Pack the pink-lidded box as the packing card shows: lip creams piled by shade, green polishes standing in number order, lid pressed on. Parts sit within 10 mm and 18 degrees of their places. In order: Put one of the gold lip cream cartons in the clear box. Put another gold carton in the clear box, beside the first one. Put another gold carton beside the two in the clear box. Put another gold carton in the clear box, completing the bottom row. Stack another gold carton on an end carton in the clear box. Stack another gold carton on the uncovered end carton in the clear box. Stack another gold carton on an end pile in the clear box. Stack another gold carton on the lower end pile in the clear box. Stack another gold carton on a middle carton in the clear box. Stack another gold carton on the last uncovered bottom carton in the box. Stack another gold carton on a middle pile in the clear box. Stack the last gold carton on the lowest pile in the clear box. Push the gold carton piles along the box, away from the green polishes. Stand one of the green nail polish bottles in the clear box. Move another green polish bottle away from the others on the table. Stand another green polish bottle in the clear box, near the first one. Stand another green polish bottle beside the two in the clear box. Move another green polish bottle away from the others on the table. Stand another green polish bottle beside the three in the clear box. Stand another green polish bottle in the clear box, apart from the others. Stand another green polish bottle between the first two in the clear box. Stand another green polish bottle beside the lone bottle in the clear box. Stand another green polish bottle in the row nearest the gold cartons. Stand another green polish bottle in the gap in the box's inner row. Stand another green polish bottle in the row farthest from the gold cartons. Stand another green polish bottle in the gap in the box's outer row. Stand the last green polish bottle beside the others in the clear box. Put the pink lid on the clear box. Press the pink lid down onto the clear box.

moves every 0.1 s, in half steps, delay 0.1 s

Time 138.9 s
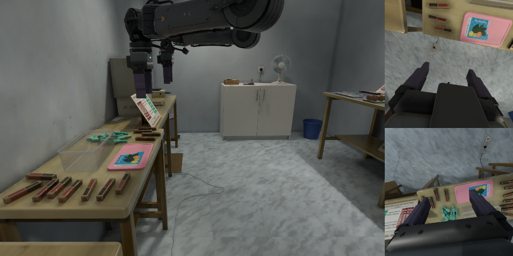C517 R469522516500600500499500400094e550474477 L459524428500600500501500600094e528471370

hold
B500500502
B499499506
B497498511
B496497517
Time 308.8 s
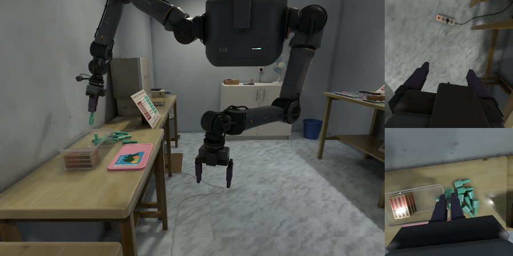C517 R371555516472596499495500600014e421419525 L515599416500600500405500531094e591546465

hold
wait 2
R496500484500500494500
R494500467501500489500
R489500449502498483500e490514478
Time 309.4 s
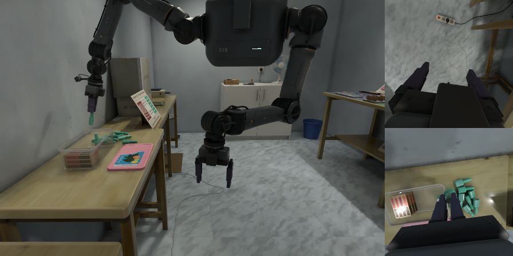C517 R371556514475597499495500600014e421420525 L515599416500600500405500531094e591546465

R487500439501498479500e487520472
R487508450502498483500
R492518467501498489500
R499526486
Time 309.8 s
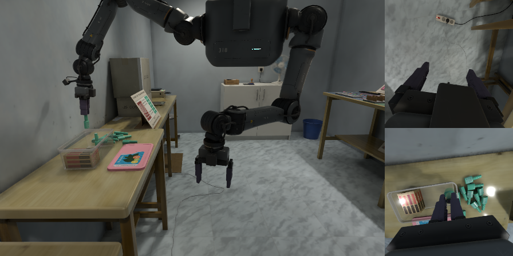C517 R368557503488599500493499600014e418424520 L514599416500600500405500531094e591547465

R499532496
R498544500
R500554500
R502554500
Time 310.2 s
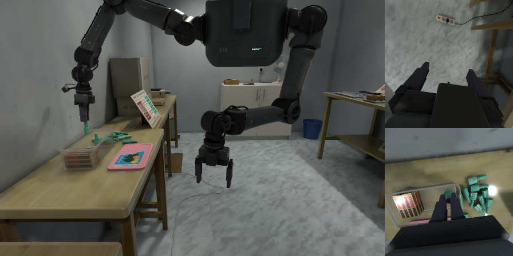C517 R368566502489599500493499600014e415431520 L514599416500600500405500531094e591547465

R500550500
R498544500
R500540502
R500534500
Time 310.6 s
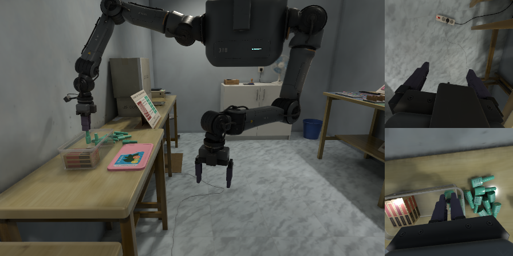C517 R368576502489599500493499600014e411441521 L515599416500600500405500531094e591547465

R500530500
R500520500
R500510500
R500504498
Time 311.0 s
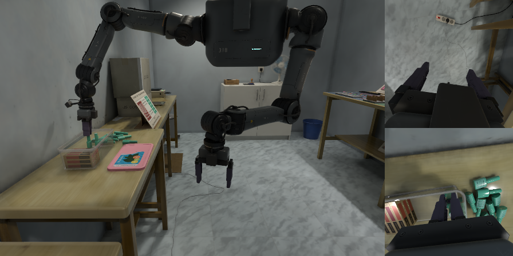C517 R368582502489599500493500600014e410447523 L515599416500600500405500531094e591547465

hold
hold
R502502500500500498506
hold
